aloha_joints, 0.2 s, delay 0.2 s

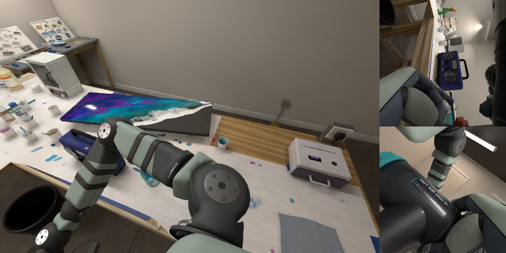R joints 94 20 50 101 -24 -43 -104, 294 77 1050, -36 61 -71, -42 57 71, 59, tips 15 5 104, 19 82 106, 3 71 105, -12 67 104. L joints 10 48 105 106 -29 -29 -14, 328 16 979, 1 -83 55, -87 26 41, 0, tips 17 -37 67, 14 -40 105, 5 -37 62, -9 -34 55. Torso joints 827. Base. Head -71 44. Camera 59 -107 1567, 25 -67 -70, -94 -33 -2
[0.173, 0.837, 1.824, 1.850, -0.510, -0.513, -0.244, 0.00, 0.017, -0.037, 0.067, 0.014, -0.040, 0.105, 0.005, -0.037, 0.062, -0.009, -0.034, 0.055, 1.637, 0.346, 0.874, 1.765, -0.413, -0.754, -1.824, 0.74, 0.015, 0.005, 0.104, 0.019, 0.082, 0.106, 0.003, 0.071, 0.105, -0.012, 0.067, 0.104, 0.827, 0.000, 0.000, 0.000, -1.237, 0.761]

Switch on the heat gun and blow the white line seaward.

[0.141, 0.834, 1.780, 1.921, -0.538, -0.472, -0.320, 0.00, 0.017, -0.037, 0.067, 0.014, -0.040, 0.104, 0.005, -0.036, 0.062, -0.009, -0.034, 0.055, 1.646, 0.347, 0.873, 1.770, -0.409, -0.751, -1.818, 0.55, 0.018, 0.056, 0.086, 0.016, 0.058, 0.108, 0.004, 0.059, 0.102, -0.011, 0.060, 0.103, 0.827, 0.000, 0.000, 0.000, -1.236, 0.761]
